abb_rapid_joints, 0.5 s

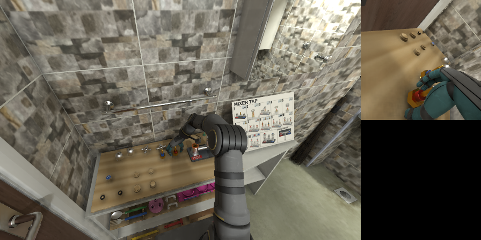R joints 20 43 15 83 30 64 -115, 512 26 36, 0 0 -100, -1 100 0, 45, tips 12 10 105, 20 68 105, 6 68 105. Torso joints 424. Camera 23 136 668, 75 -21 -63, -27 -96 0
MoveAbsJ [20.4,43.0,14.8,83.5,29.6,64.5,-114.8], vmax, fine, tool0;
g_MoveTo 44.9;
Set_thumb [12.4,10.3,104.7];
Set_index [20.2,68.0,105.2];
Set_middle [5.6,67.8,105.5];
Set_torso [424.3];

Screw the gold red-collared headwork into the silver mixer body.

MoveAbsJ [20.4,43.0,14.8,83.6,29.6,64.4,-114.8], vmax, fine, tool0;
g_MoveTo 32.5;
Set_thumb [12.4,17.2,104.7];
Set_index [20.2,60.9,105.3];
Set_middle [5.6,60.6,105.5];
